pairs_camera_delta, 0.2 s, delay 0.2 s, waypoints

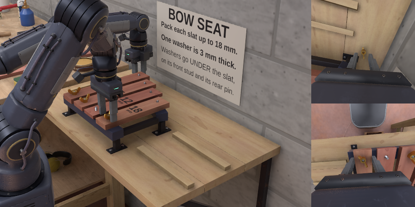R -146 32 1335, 1 89 45, -61 -35 71, 53. L -65 -112 1752, 1 90 44, 71 -32 63, 32. Base. Camera 735, -1 -89 -45

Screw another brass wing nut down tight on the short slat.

R: position x=+0 y=+1 z=+0 rotation rx=-0.2 ry=-22.9 rz=-11.5 grip=-40 | L: position x=+0 y=+0 z=+1 | base forward=+0 left=+0 turn_left=+0.0
